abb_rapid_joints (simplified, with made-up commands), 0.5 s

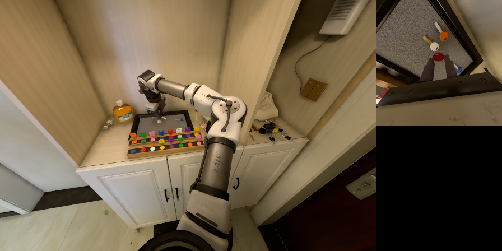R joints 40 111 -91 83 -85 84 -13, 868 10 72, 28 -11 -95, 79 -53 30, 25. Torso joints 688. Base. Head -12 38. Camera 254 -18 458, 77 -17 -61, -21 -98 0
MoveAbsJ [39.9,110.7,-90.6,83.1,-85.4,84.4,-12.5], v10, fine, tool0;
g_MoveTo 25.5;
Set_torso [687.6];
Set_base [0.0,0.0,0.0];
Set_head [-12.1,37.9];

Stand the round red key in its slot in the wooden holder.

MoveAbsJ [51.9,108.9,-81.0,106.2,-95.0,75.8,16.8], v200, fine, tool0;
g_MoveTo 0.4;
Set_base [-0.2,0.0,0.0];
Set_head [-12.2,37.9];
